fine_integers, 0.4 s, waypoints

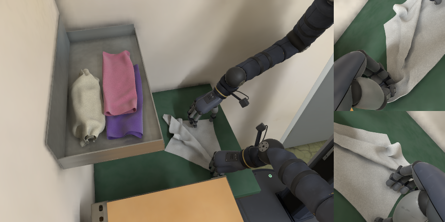R 403 -264 19, 4 0 -100, 100 8 5, 57, tips 15 11 124, 21 83 125, 4 83 125, -13 84 121, -27 86 109. L 423 -54 15, 4 -3 -100, -86 50 -5, 0, tips 15 -48 121, 17 -60 126, 5 -47 121, -13 -51 122, -28 -53 110. Camera 713 286 818, -18 -62 -76, -96 28 -1
40267,-26392,1945,21104,22842,503,5732,1494,1068,12439,2094,8307,12532,364,8293,12524,-1272,8373,12150,-2738,8595,10902,42344,-5427,1485,-15493,27031,-722,0,1535,-4760,12104,1693,-6008,12577,462,-4717,12097,-1290,-5051,12183,-2766,-5262,10956

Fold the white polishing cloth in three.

40301,-26342,1728,21009,22936,504,5783,1508,987,12436,2090,8327,12532,368,8313,12527,-1269,8394,12151,-2732,8614,10872,42489,-5172,1233,-15532,26993,-626,0,1976,-7181,10730,1956,-3753,11685,479,-4697,12101,-1290,-5044,12184,-2758,-5258,10957
